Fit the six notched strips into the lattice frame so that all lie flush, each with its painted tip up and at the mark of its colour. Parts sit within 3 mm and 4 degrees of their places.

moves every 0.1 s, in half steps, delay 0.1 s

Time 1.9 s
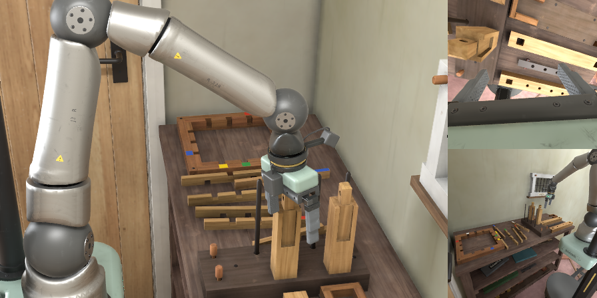C531 R535707525511599498552492415110e448609528

hold
R500494500
R500482500e500482500
R500466500e501464502
R500454500e499456498
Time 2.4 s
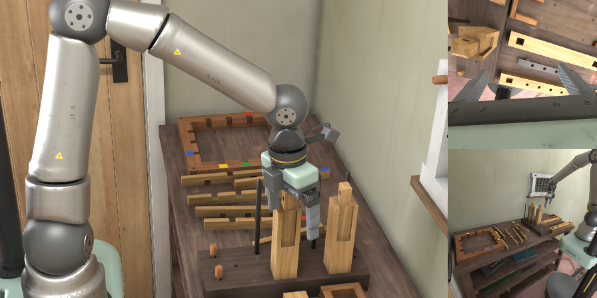C531 R535703525511599498552492415110e447605527

R500452500e496458495
R500456500e497460497
R500460500e500460500
R500462500e501460502
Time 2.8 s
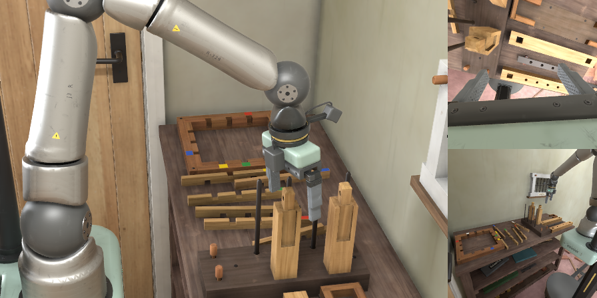C531 R535692525511599498552492415110e447595527

R500472500e504462507
Re504478507
hold
hold
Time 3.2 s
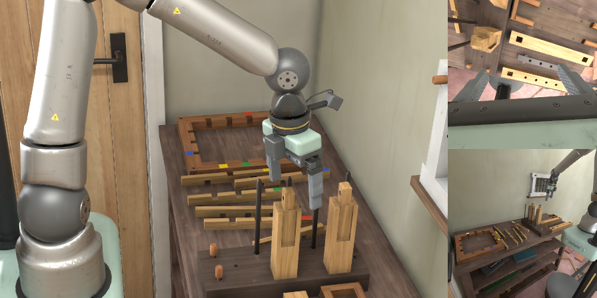C531 R535689525511599498552492415110e448590528

hold
R500498500
hold
B500506500
B500517500
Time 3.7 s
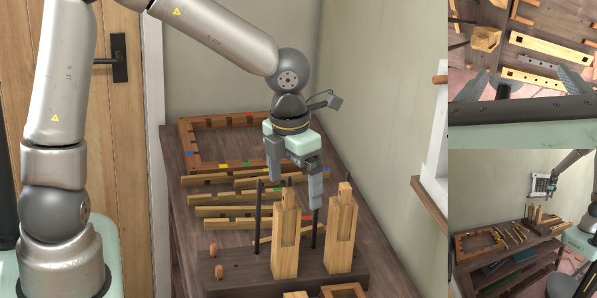C531 R535689525511599498552492415110e447591528

B500529500
B500540499
B500549499
B499555499
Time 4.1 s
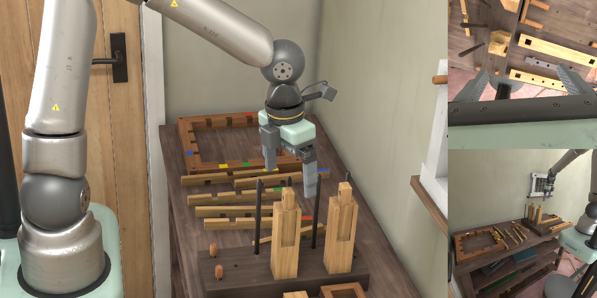C531 R533689539511599498552493415110e445590545

B499560500
B500563499
B500563499
B500561499
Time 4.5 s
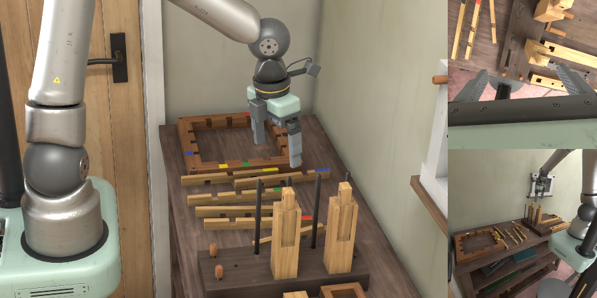C531 R528689566511599498552492415110e440591572

B499557500
B499550500
B500542499
B500533499
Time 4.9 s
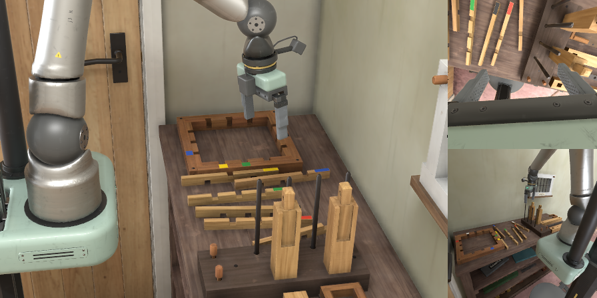C531 R524689590511599498551492415110e436591595

B500522500
B500510500
hold
hold
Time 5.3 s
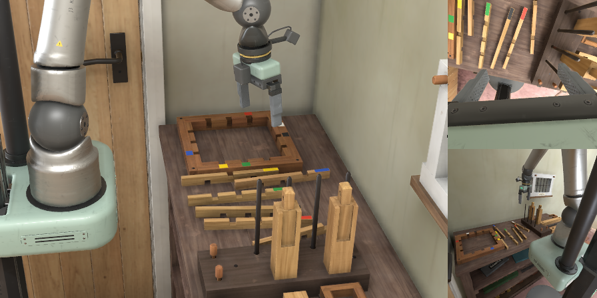C531 R523689598511599498551492415110e435591601

hold
hold
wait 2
R501502502
R505508506500500497500
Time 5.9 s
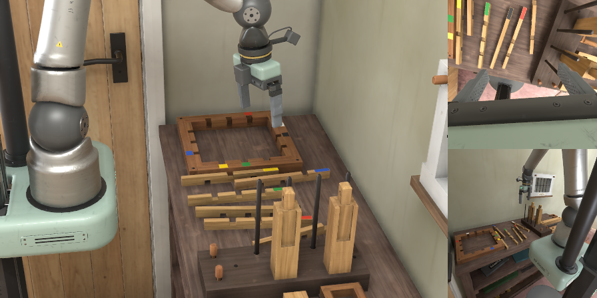C531 R523689597511599498551492415110e436591601

R509514511
R512520514500498494500e511504507
R516528518501498492500e513504502
R517534523501498492500e516506510
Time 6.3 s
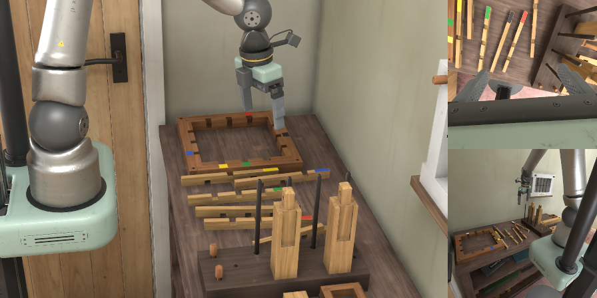C531 R525693600514599498552491415110e438592603

R520540527499498490500e520508514
R520548527501498489500e524510513
R519554529504498489500e530512514
R517560533504498489500e533512514
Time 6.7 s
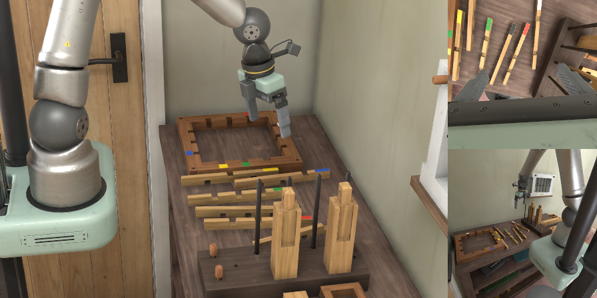C531 R529702606522598499552487416110e443594606

R516564534502500487500e536514511
R512568532504500489500e540516510
R509570532505502488500e545518507
R506570532507502486500e548518501
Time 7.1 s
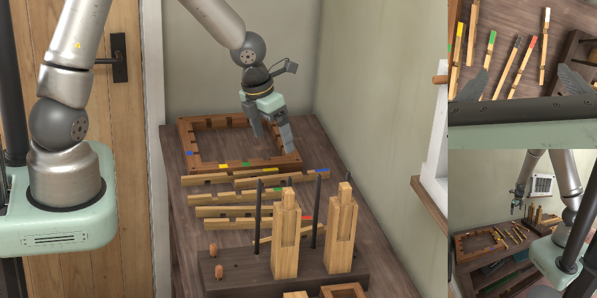C531 R533717613530595501551485415110e453598609

R500570531508504488500e550520497
R495568528508506491500
R491562526509506489500
R486556527509506489500
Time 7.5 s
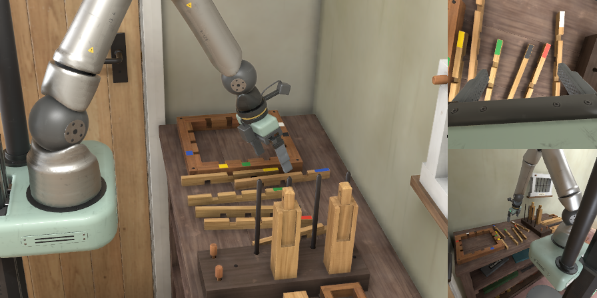C531 R533733620538592505546485413110e464603608

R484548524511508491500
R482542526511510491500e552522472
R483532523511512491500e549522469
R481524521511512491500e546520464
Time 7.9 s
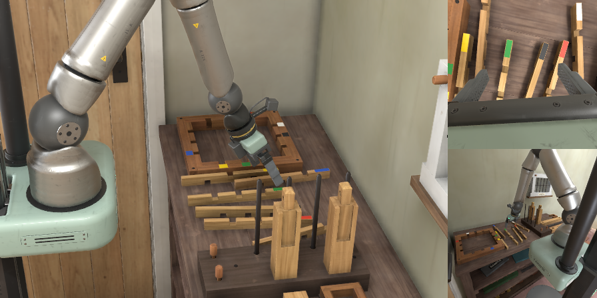C531 R529743625546588509539489408110e475608603

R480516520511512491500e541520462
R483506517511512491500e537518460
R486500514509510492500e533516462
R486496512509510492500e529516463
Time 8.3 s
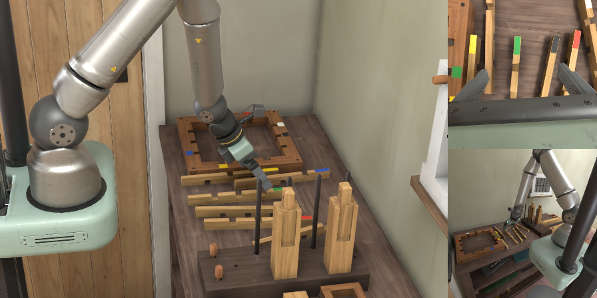C531 R525746629553584510529494405110e484612594

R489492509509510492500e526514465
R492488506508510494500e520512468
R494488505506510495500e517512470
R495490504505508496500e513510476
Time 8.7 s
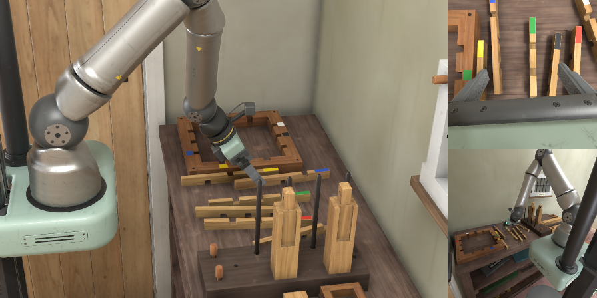C531 R523744631558581511521498402110e488614587

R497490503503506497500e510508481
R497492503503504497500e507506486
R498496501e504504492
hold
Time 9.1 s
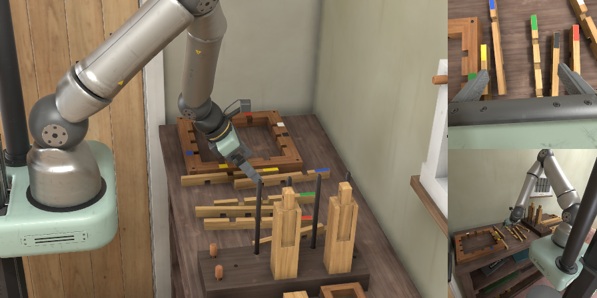C531 R522742631561579510517500401110e490615584

hold
R515510496500500500460
R531522490499500498460
R553540482502500499460
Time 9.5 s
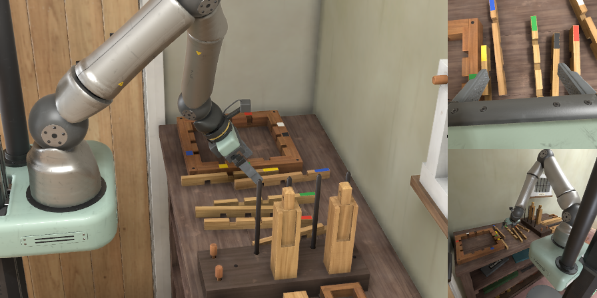C531 R524743631561579510517500401089e492618583

R569552476502502499460
R560544478500502500462
R538528486
R516514494
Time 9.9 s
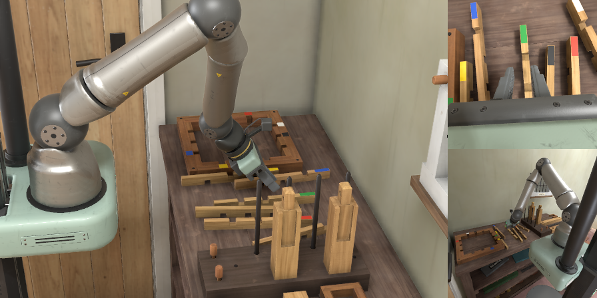C531 R537753626561579510516500401026e500627579

R504508499
R500522500
R500538500
R501536502
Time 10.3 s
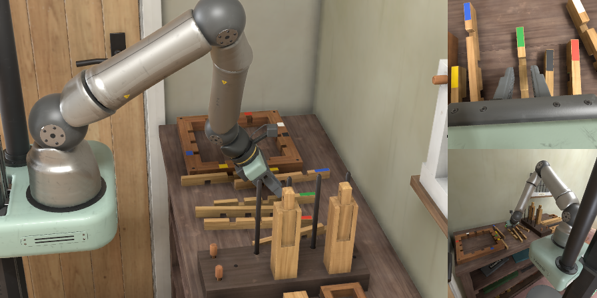C531 R538757626561579510516500401026e503632579

R498522501
R497510500
hold
hold
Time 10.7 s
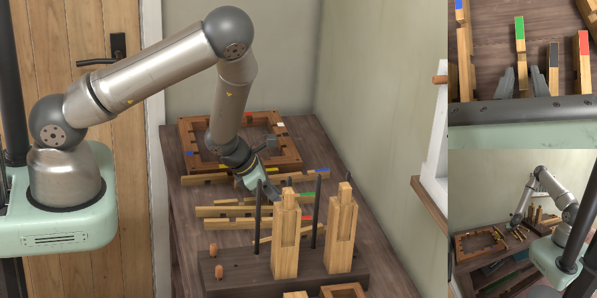C531 R538762626561579510516500401026e505635579

R500500500500500500474
hold
hold
hold
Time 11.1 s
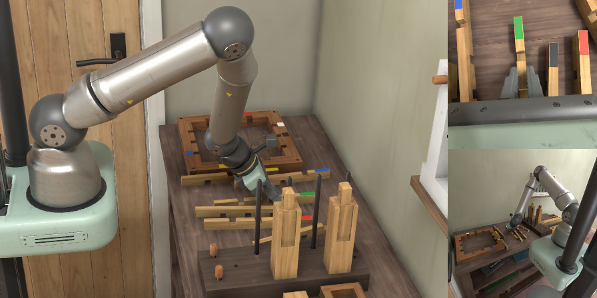C531 R538762626561578510516500401012e505635579

R500496500
R500484500
R500468500
R500452500
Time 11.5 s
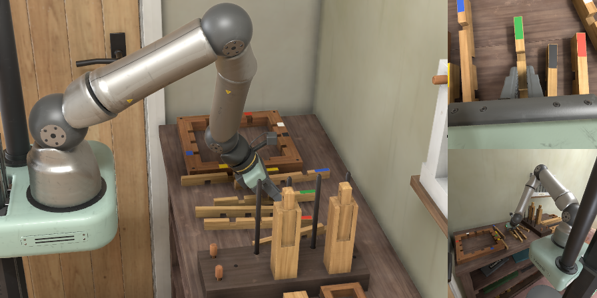C531 R538758626561578510516500401012e503632579

R500444500
R500456500
R500472500
hold
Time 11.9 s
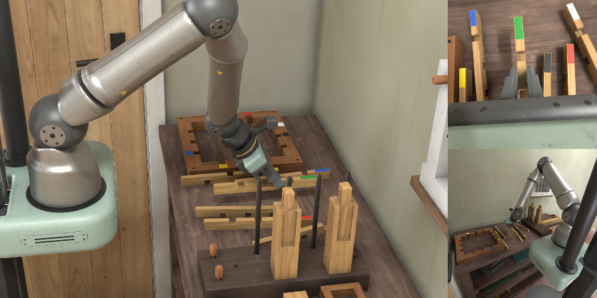C531 R538748626561579510516500401012e497622578

R500496500
hold
hold
R498500510500508500500
R494500524500518500500
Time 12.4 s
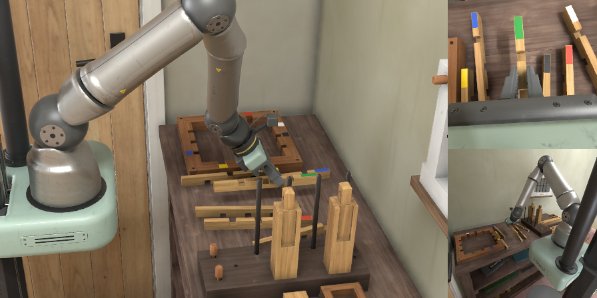C531 R538748626561579509515500401012e496622580

R485500547499536498500
R478500566499552498500
R469502581500562500500
R466500587500570500500
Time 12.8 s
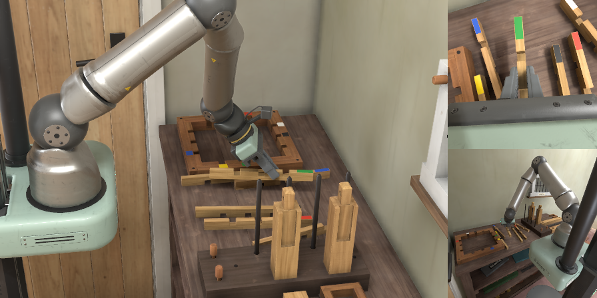C531 R534748638562578490483500401012e496627598

R463500589500572500500
R460502592500570500500
R460502589500570500500e496574588
R459500590500570500500
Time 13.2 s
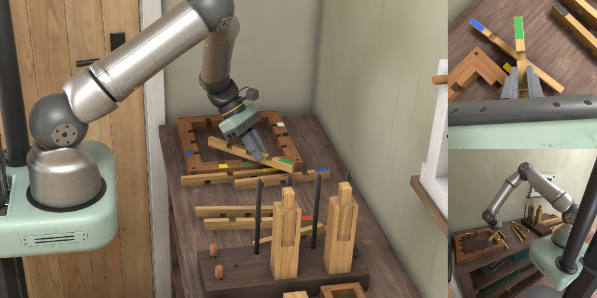C531 R526748658547578459434501425012e496641620

R460502592500570500500
R460504589500568500500
R468512574500556500500
R477518556502540499500
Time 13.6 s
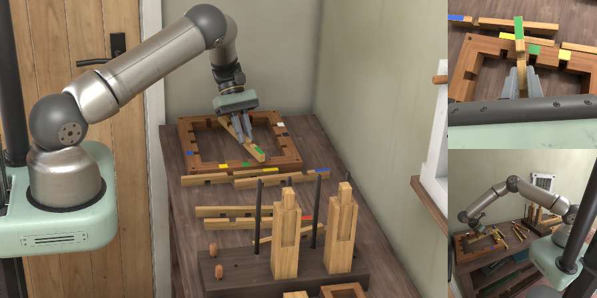C531 R517749678520578441405500468012e490660637

R487516532502524499500
R496512514500510500500
R501506504
R501502502502500499500
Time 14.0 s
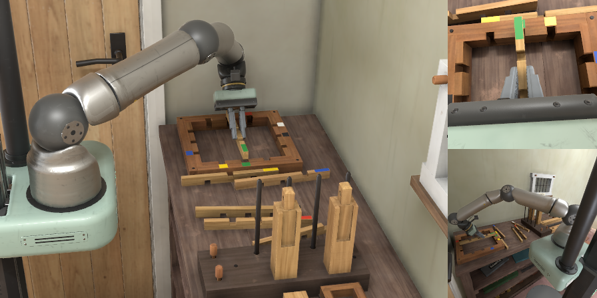C531 R514752684510578438401500483012e488666642

hold
hold
hold
hold
R498500501501500502500
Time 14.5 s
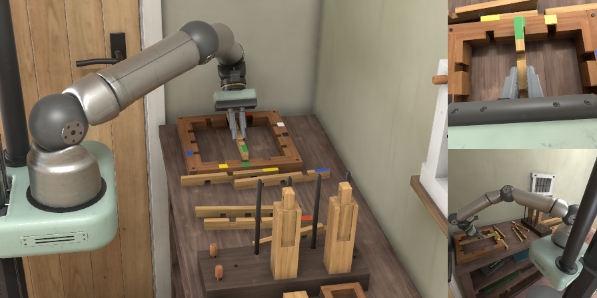C531 R514752684511578439401501483012e488666642

R500502503
R500506503
R498510501
R500512500
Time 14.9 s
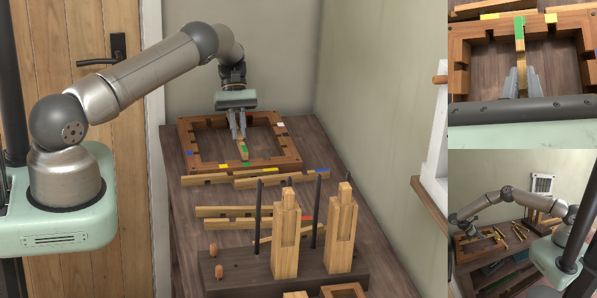C531 R514753684510579439401500483012e488667642

R500512500
R500510500
R500510500
R500510500
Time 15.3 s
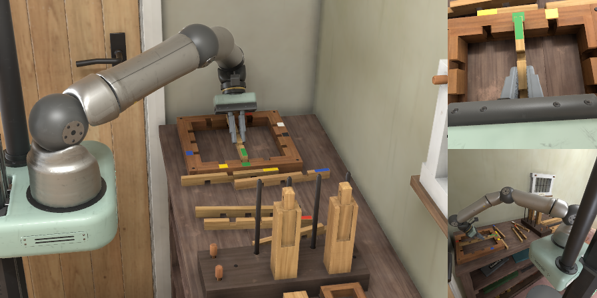C531 R514756684510579439401500483012e488669642

R500510500
R500512500
R500512500
R500510500
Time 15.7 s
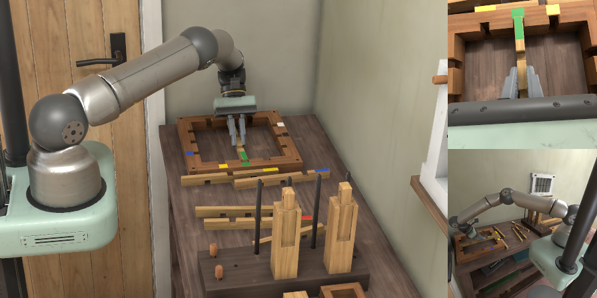C531 R514758684510579439401500483012e488671643

R500508500
R500506500
hold
hold
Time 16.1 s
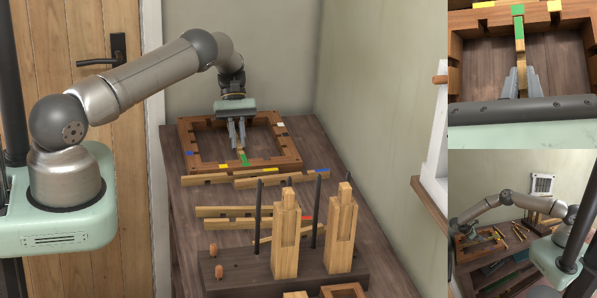C531 R514760685511579439401500483012e488671643

R500502500498502501513
hold
R502502499500500500500
hold
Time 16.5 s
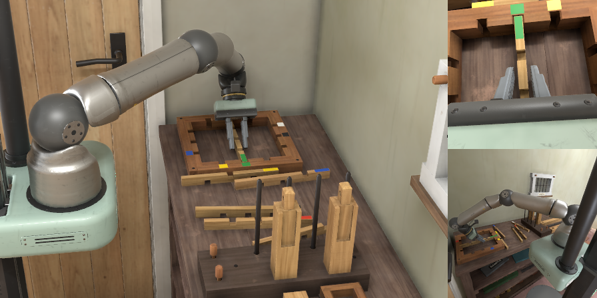C531 R514760684510579439401500484025e488672643

R500500500
hold
hold
R500498500
R500484500
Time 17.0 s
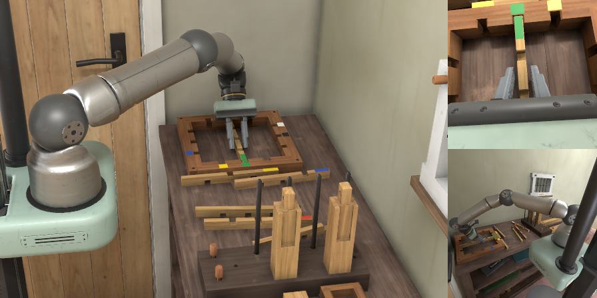C531 R514760684510579439401500484025e488672643

R502468499
R503450495500498500500
R507442484500492500500
R520456459501478502500
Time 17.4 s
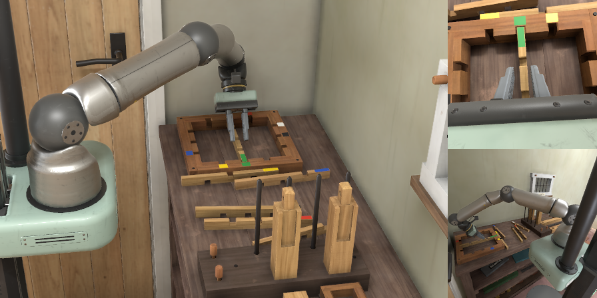C531 R515750683512579439402500481025e489663640

R535478436501462502497e532430436
R547492413504450502500e540424414
R552498398504442502500
R554500391504438502500
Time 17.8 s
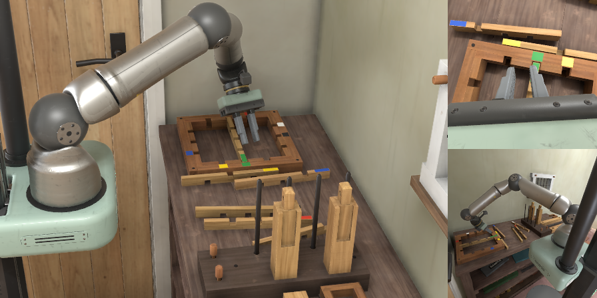C531 R525747664532580449415500447022e496646622

R556502392503436503500
R554502394503436503500
R551502394504436505500e505442388
R550500395502438506500e502450385
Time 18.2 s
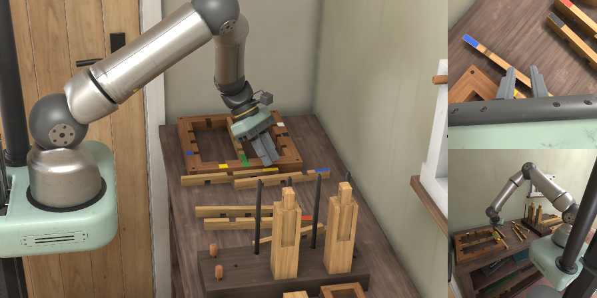C531 R537747641550582472451500413022e499630599

R550500395501438504500e494456387
R548500396501436504500e488462387
R548500396501436504500
R548502396501438504500
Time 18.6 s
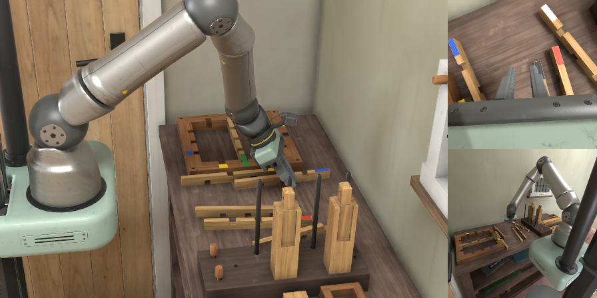C531 R548747617554584499498500400022e496622573

R544506400501440504500
R535512415500448503500
R526520438501462502500
R517520465501478502500
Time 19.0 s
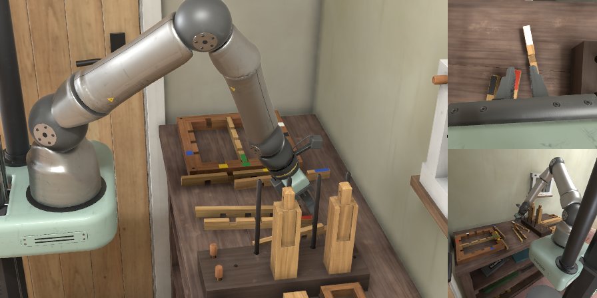C531 R556750598548585519536500407022e494623553

R507514484500490500500
R502506496
hold
hold
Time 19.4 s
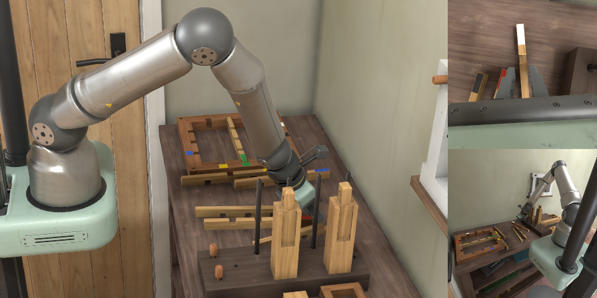C531 R557752596547585521540500409022e495625550

R501500502
R501502502
R502514499
R503526500
R503536500
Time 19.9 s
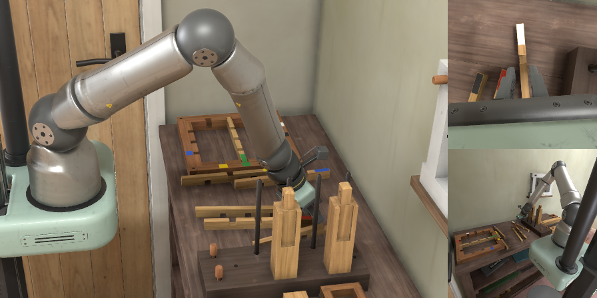C531 R557754596547586521540500408022e497628549

R500538500
R502530499
R500518500
R498508501
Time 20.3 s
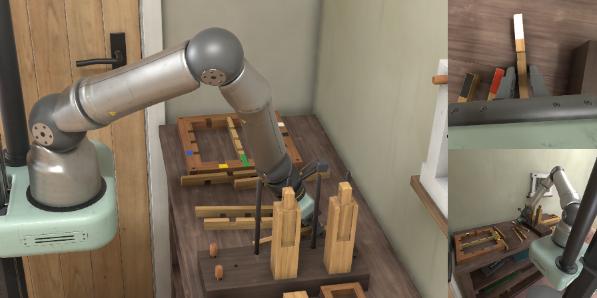C531 R558762596547586521540500408022e500635546

R500502500
hold
R500500500500500500478
hold
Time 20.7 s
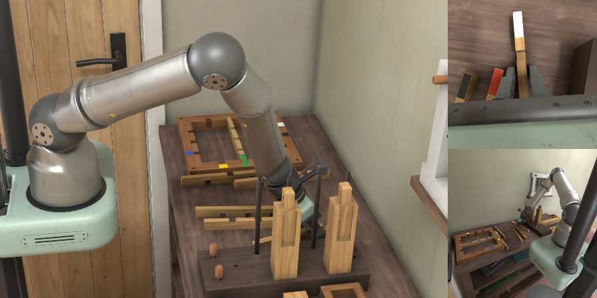C531 R558762596547585521540500408021e500635546

hold
hold
R500492500
R500476500
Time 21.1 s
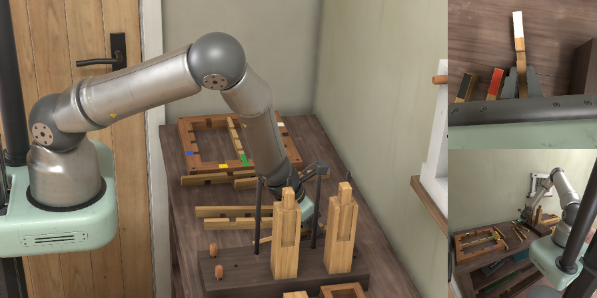C531 R558762596547585521540500408012e500634546

R500460500
R498446501
R500448500
R500464500
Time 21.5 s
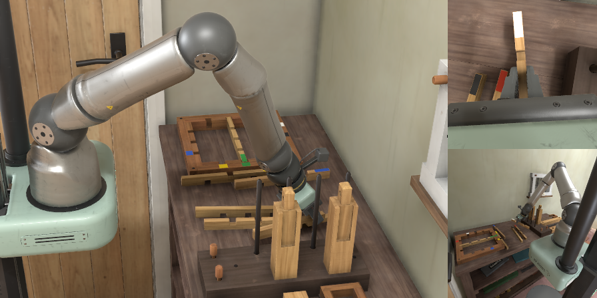C531 R557751596548585521540500408012e494625550

R500482500
R500492500
R500498500
hold
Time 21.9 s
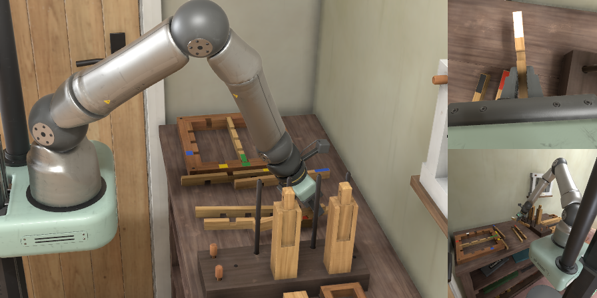C531 R557749596547585521540500408012e493622552

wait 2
R496500514
R489500533
R479500562498504501500
R472500584498506501500
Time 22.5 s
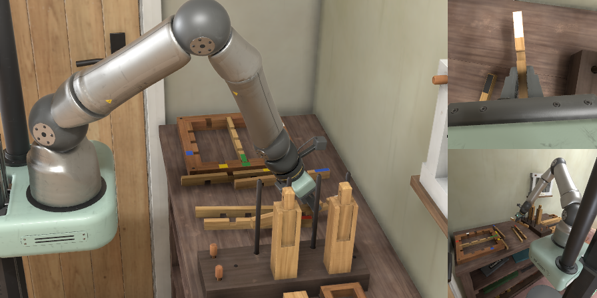C531 R555749604547586520539500408012e494622557

R465500604499506498500
R461500612500508500500e509500584
R459500616500508500500e505500593
R461500617500506500500
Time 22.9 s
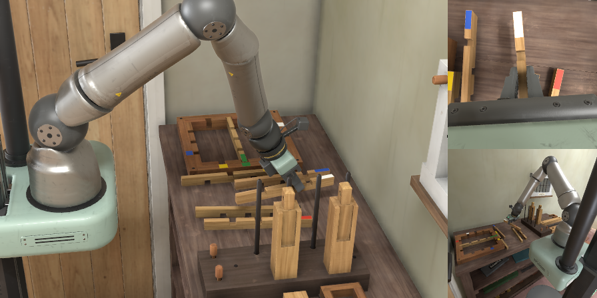C531 R547749628549586517534500406012e496622575

R461500615500506500500
R461500615500508500500
R461500617500508500500
R461500617500506500500
